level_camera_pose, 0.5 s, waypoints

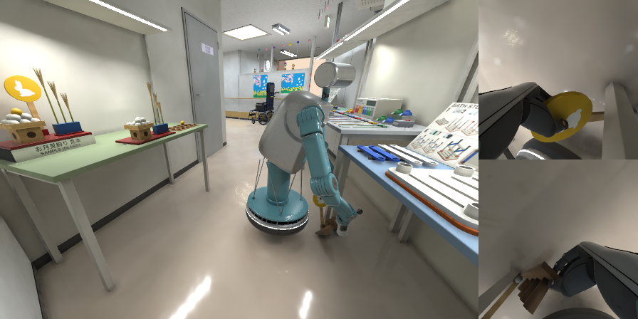R 581 774 831, 13 54 83, -5 84 -54, 7, tips 14 37 124, 22 60 125, 3 60 125. L 666 841 1229, -59 59 -56, 8 -65 -76, 3, tips 15 -37 124, 20 -55 125, 4 -55 126. Base. Camera 1036, -1 37 93, 100 1 0
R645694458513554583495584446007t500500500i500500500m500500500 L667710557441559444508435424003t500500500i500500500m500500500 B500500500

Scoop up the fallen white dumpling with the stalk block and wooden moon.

R645693458513554583495584446000t503529486i498484493m502487494 L666710557441559444508435424000t500477491i500515493m501507496
